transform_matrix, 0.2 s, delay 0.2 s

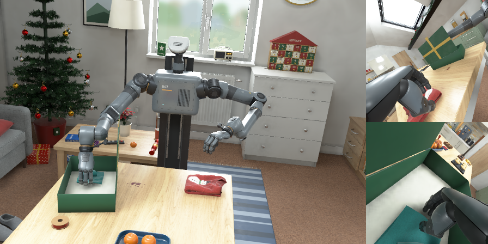R 703 -365 31, -17 -3 -98, 97 17 -18, 23, tips 17 27 124, 25 67 125, 6 67 125, -14 67 121. L 455 205 124, 33 -36 -87, -68 56 -48, 27, tips 17 -25 124, 26 -69 124, 6 -69 124, -15 -69 121. Base. Camera 2262 75 917, -94 -1 -34, -4 100 7
right matrix: -0.171 0.970 -0.172 0.703 0.985 0.167 -0.033 -0.365 -0.004 -0.176 -0.984 0.031; gripper: 0.023; thumb: 0.017 0.027 0.124; index: 0.025 0.067 0.125; middle: 0.006 0.067 0.125; ring: -0.014 0.067 0.121
left matrix: -0.661 -0.676 0.326 0.455 -0.748 0.556 -0.362 0.205 0.064 -0.483 -0.873 0.124; gripper: 0.027; thumb: 0.017 -0.025 0.124; index: 0.026 -0.069 0.124; middle: 0.006 -0.069 0.124; ring: -0.015 -0.069 0.121
base: 0.000 0.000 0.000

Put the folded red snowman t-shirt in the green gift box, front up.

right matrix: -0.170 0.978 -0.122 0.707 0.985 0.169 -0.024 -0.365 -0.003 -0.125 -0.992 0.036; gripper: 0.030; thumb: 0.017 0.023 0.124; index: 0.025 0.070 0.125; middle: 0.006 0.071 0.125; ring: -0.014 0.070 0.121
left thumb: 0.017 -0.024 0.123; middle: 0.006 -0.068 0.124; ring: -0.015 -0.068 0.121
